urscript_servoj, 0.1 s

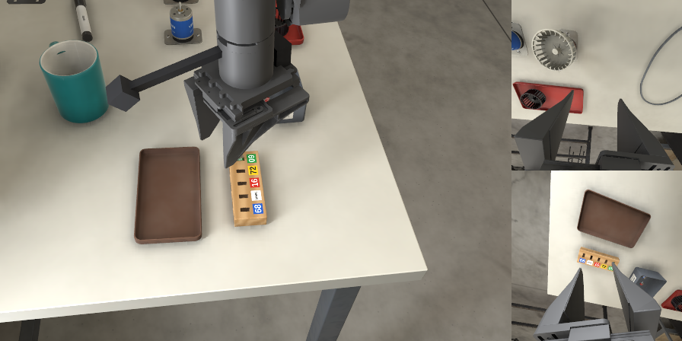R joints 10 25 75 78 91 -21, 409 -254 115, 4 -1 -100, -53 85 -3, 50. L joints 1 20 81 75 90 -1, 397 296 117, 7 0 -100, 3 100 0, 75. Camera 416 -642 562, 7 61 -79, 100 -6 4
servoj([0.1815, 0.4399, 1.3051, 1.3610, 1.5842, -0.3727]) # right
rq_move(85) # right
servoj([0.0111, 0.3551, 1.4097, 1.3083, 1.5679, -0.0145]) # left
rq_move(0) # left

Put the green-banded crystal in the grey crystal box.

servoj([0.2198, 0.4488, 1.2978, 1.3556, 1.5867, -0.4725]) # right
rq_move(102) # right
